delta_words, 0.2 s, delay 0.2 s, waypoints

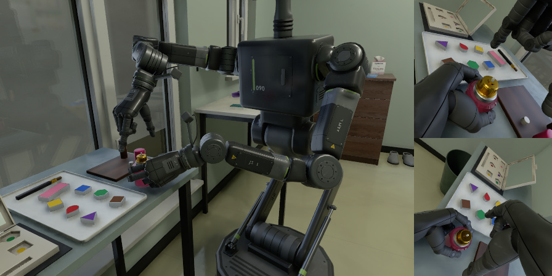R -195 242 711, 2 100 5, -55 5 -84, 70, tips 15 -12 123, 16 104 124, 6 43 77, -10 40 66, -21 39 59. L -197 334 709, -71 46 54, 60 0 80, 35, tips 15 -21 124, 24 -68 125, 7 -73 125, -10 -44 56, -22 -42 51. Base. Camera 369, -1 32 95, 100 2 0

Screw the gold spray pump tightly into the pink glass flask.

R left 13 up 6 away 22 tipnear 1 ccw 10 tipright 1 close 21t499517501i499486501m500500498l500500499 L down 1 near 1 tipaway 0 open 1t500501500i500499500m500499500r500500501l500500500 B500500500
